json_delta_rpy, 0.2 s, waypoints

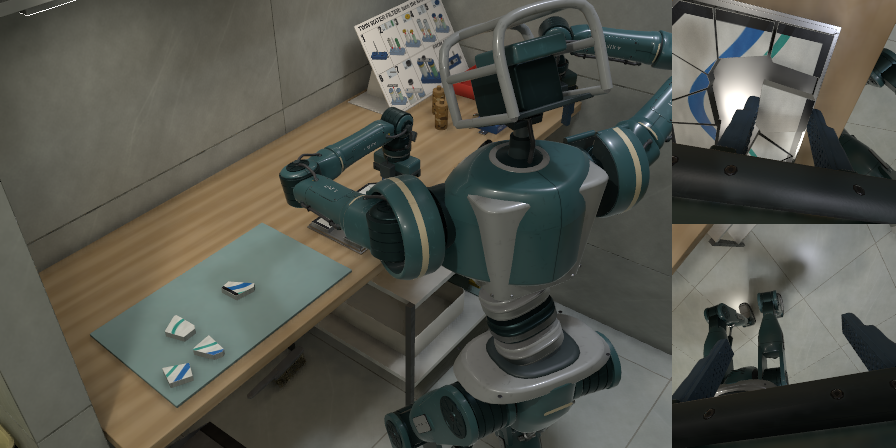R 293 -253 265, 0 0 -100, 0 -100 0, 110. L 468 23 50, 0 1 -100, -91 -42 0, 49. Base. Camera -832 646 1033, 76 -27 -59, -37 -93 -6

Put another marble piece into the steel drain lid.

{"right": {"position": {"x": -0.2, "y": 0.4, "z": 0.1}}, "left": {"position": {"x": 3.9, "y": -11.0, "z": -5.0}, "rotation": {"roll": -0.3, "pitch": -0.2, "yaw": 0.0}, "grip": 0.38}, "base": {"forward": -0.1, "left": 0.1, "turn_left": 0.0}}
